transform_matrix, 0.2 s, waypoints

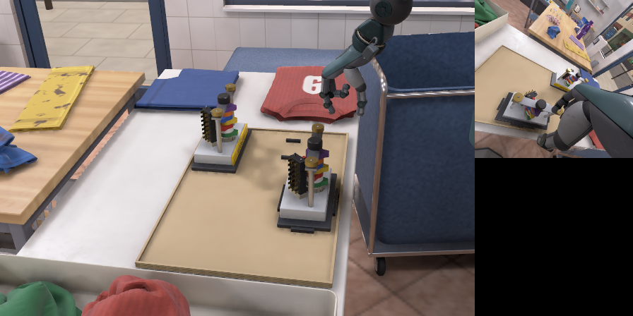R 240 -324 253, -7 17 -98, 43 -89 -18, 32, tips 15 15 124, 16 79 125, 7 44 74. Base. Camera 932 547 805, -38 -77 -52, -88 48 -5
matrix: 0.902 0.425 -0.071 0.240 0.431 -0.886 0.170 -0.324 0.009 -0.184 -0.983 0.253; gripper: 0.032; thumb: 0.015 0.015 0.124; index: 0.016 0.079 0.125; middle: 0.007 0.044 0.074
base: 0.000 0.000 0.000

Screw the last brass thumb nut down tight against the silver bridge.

matrix: 0.934 0.346 -0.091 0.204 0.358 -0.902 0.242 -0.330 0.002 -0.258 -0.966 0.277
